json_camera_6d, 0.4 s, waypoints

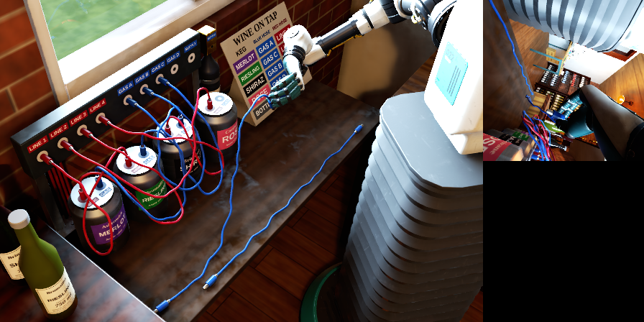R 92 -173 1497, -74 65 -16, 59 54 -60, 9, tips 15 35 125, 22 58 127, 4 58 126, -13 51 123, -28 52 110. Base. Camera 1187, 1 -69 -72
{"arm": {"position": [0.092, -0.173, 1.497], "rotation": [0.304, 0.540, 0.785, 0.595, 0.536, -0.599], "gripper": 0.009, "thumb": [0.015, 0.035, 0.125], "index": [0.022, 0.058, 0.127], "middle": [0.004, 0.058, 0.126], "ring": [-0.013, 0.051, 0.123], "little": [-0.028, 0.052, 0.110]}, "base": [0.000, 0.000, 0.000]}

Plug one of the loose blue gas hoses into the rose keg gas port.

{"arm": {"position": [0.006, -0.218, 1.502], "rotation": [0.148, 0.649, 0.746, 0.395, 0.653, -0.646], "gripper": 0.000, "thumb": [0.018, 0.064, 0.113], "index": [0.020, 0.038, 0.119], "middle": [0.005, 0.049, 0.122], "ring": [-0.013, 0.048, 0.122], "little": [-0.028, 0.051, 0.110]}, "base": [0.000, 0.000, 0.000]}
